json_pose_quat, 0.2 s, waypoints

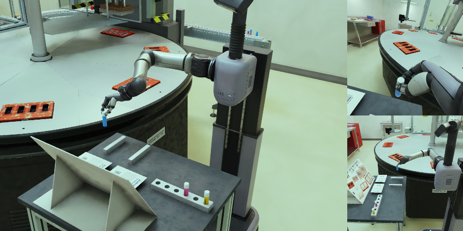R 479 -427 1040, 62 -13 -78, -21 -98 0, 7, tips 13 26 104, 13 52 105, 5 38 53, -9 36 47. Base. Camera 1545 567 1791, -76 -45 -47, -52 85 3
{"arm": {"position": [0.479, -0.427, 1.040], "rotation": [0.035, 0.938, -0.097, 0.332], "gripper": 0.007, "thumb": [0.013, 0.026, 0.104], "index": [0.013, 0.052, 0.105], "middle": [0.005, 0.038, 0.053], "ring": [-0.009, 0.036, 0.047]}, "base": [0.000, 0.000, 0.000]}

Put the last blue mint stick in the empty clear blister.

{"arm": {"position": [0.394, -0.554, 1.038], "rotation": [0.079, 0.909, -0.273, 0.305], "gripper": 0.000, "thumb": [0.013, 0.033, 0.102], "index": [0.014, 0.043, 0.102], "ring": [-0.008, 0.036, 0.047]}, "base": [0.001, 0.000, 0.000]}
